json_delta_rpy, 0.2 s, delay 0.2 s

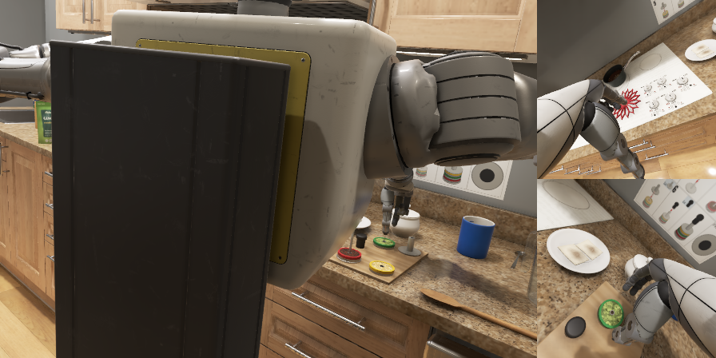R 683 -79 64, -1 -1 -100, 100 0 -1, 67, tips 12 9 134, 25 92 135, 7 93 135, -11 43 71. L 488 467 277, 0 0 -100, -100 0 0, 104, tips 9 10 133, 25 -112 135, 6 -113 135, -11 -113 131. Base. Camera -424 -264 424, 87 43 -25, 46 -88 10

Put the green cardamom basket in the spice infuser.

{"right": {"position": {"x": 1.2, "y": 1.1, "z": -18.3}, "rotation": {"roll": 0.5, "pitch": -0.4, "yaw": 0.0}}}
